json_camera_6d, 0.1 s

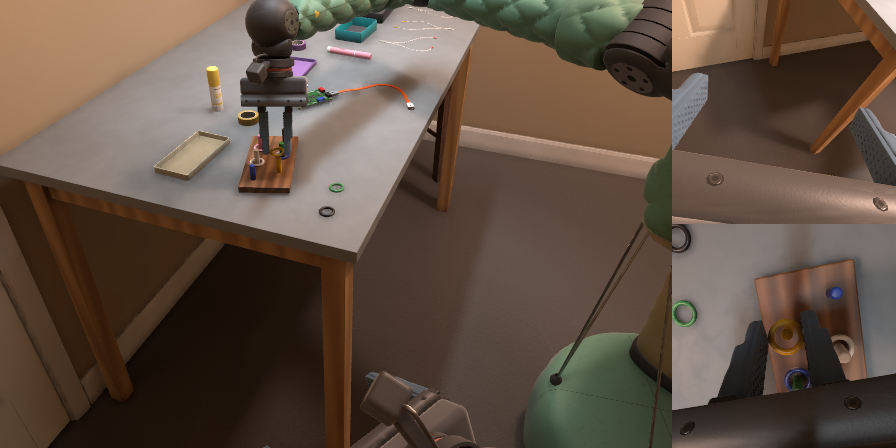R -104 -135 1021, 0 95 31, -100 0 0, 27. L -6 175 508, -58 -4 82, 76 -38 52, 110. Camera 591, 0 -79 -62
{"right": {"position": [-0.104, -0.135, 1.021], "rotation": [-0.004, 0.312, -0.950, -1.000, 0.003, 0.005], "gripper": 0.027}, "left": {"position": [-0.006, 0.175, 0.508], "rotation": [-0.291, -0.924, -0.249, 0.764, -0.381, 0.521], "gripper": 0.110}}

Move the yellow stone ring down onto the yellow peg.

{"right": {"position": [-0.104, -0.131, 1.026], "rotation": [-0.003, 0.311, -0.950, -1.000, 0.002, 0.004], "gripper": 0.022}, "left": {"position": [-0.006, 0.174, 0.508], "rotation": [-0.290, -0.924, -0.249, 0.763, -0.380, 0.522], "gripper": 0.110}}
